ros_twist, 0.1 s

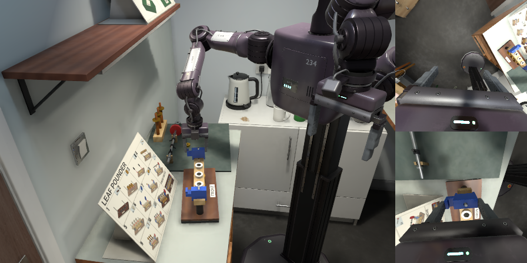R 310 -354 162, 0 -1 -100, -78 62 -1, 78. L 431 299 574, 0 0 -100, 0 -100 0, 110. Base. Camera 975 542 930, -52 -68 -52, -78 62 -4

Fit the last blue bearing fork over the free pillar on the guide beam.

right_twist: {linear: {x: 0.001, y: 0.000, z: -0.027}, angular: {x: 0.01, y: 0.02, z: -0.09}}
right_gripper: {position: 0.050}
left_twist: {linear: {x: 0.000, y: 0.000, z: 0.000}, angular: {x: 0.00, y: 0.00, z: 0.00}}
left_gripper: {position: 0.110}
cmd_vel: {linear: {x: 0.000, y: 0.000}, angular: {z: 0.00}}
